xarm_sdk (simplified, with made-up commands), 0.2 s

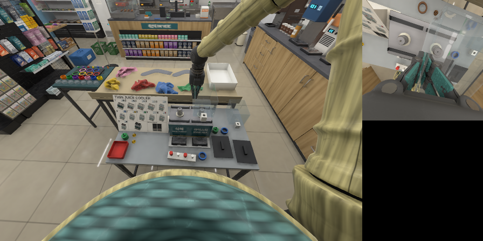R 739 -69 371, 0 1 -100, -2 -100 -1, 4. Base. Head 1 50. Camera 127 1 849, 64 2 -77, 3 -100 0
arm.set_servo_cartesian([738.7, -68.7, 370.5, -179.7, 0.2, -1.3])
arm.set_gripper_position(28)
base.move(0.0, 0.0, 0.0)
head.move(1.4, 50.4)

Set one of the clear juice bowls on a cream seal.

arm.set_servo_cartesian([737.8, -68.1, 359.1, -181.6, 0.1, -0.8])
arm.set_gripper_position(0)
